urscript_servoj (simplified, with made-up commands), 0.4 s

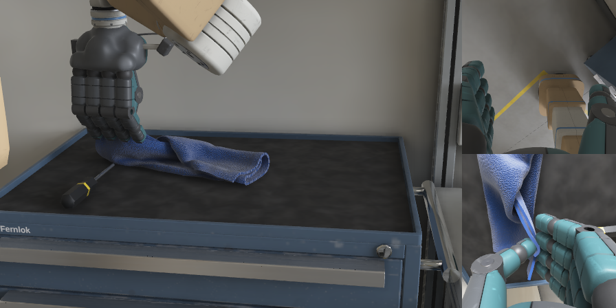R joints 15 49 90 49 -104 -121, 464 -506 85, 0 -1 -100, -58 82 -1, 0, tips 0 -17 180, 43 5 184, 14 5 184, -14 5 184, -43 5 184. L joints 49 13 57 15 -105 97, 653 241 98, 0 0 -100, 0 -100 0, 156, tips 0 97 180, 43 -93 183, 14 -93 183, -14 -93 183, -43 -93 183. Torso joints 728. Camera -586 -41 407, 79 -53 -32, -56 -82 -3
right: servoj([0.2580, 0.8494, 1.5676, 0.8486, -1.8071, -2.1117])
right: rq_move(255)
right: set_thumb([0.000, -0.017, 0.180])
right: set_index([0.043, 0.005, 0.184])
right: set_middle([0.014, 0.005, 0.184])
right: set_ring([-0.014, 0.005, 0.184])
right: set_little([-0.043, 0.005, 0.184])
left: servoj([0.8585, 0.2248, 0.9954, 0.2582, -1.8259, 1.6971])
left: rq_move(0)
left: set_thumb([0.000, 0.097, 0.180])
left: set_index([0.043, -0.093, 0.183])
left: set_middle([0.014, -0.093, 0.183])
left: set_ring([-0.014, -0.093, 0.183])
left: set_little([-0.043, -0.093, 0.183])
set_torso([0.728])

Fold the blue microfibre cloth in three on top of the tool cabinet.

right: servoj([0.2706, 0.8543, 1.5477, 0.8533, -1.8077, -2.1278])
right: set_thumb([0.000, 0.012, 0.165])
right: set_index([0.043, -0.008, 0.177])
right: set_middle([0.014, -0.008, 0.177])
right: set_ring([-0.014, -0.008, 0.177])
right: set_little([-0.043, -0.008, 0.177])
left: servoj([0.8580, 0.2250, 0.9962, 0.2585, -1.8259, 1.6971])
